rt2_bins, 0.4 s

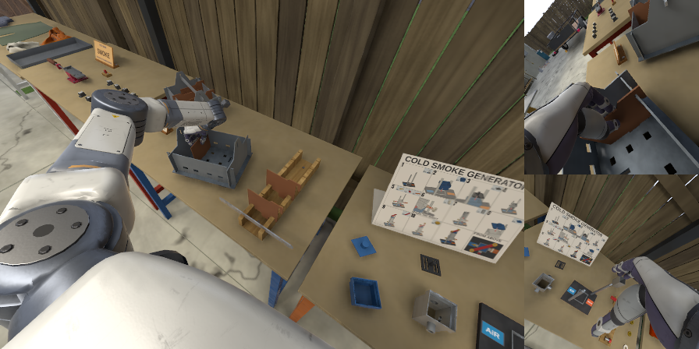R 363 -468 508, 0 0 -100, 100 0 0, 96, tips 15 -12 123, 21 106 124, 4 106 125, -13 107 122, -28 104 102. L 555 640 110, 1 9 -100, 10 -99 -9, 0, tips 15 -40 124, 21 -53 126, 4 -52 125, -13 -51 122, -27 -50 109. Head 33 50. Camera 115 42 717, 54 35 -77, 54 -84 0

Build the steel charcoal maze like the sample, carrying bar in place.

0 128 128 128 128 128 128 0 128 128 128 128 128 128 128 128 128 128 128 128 128 128 128 128 128 127 128 128 128 243 128 144 133 130 115 132 128 124 129 128 123 129 129 125 128 128 128
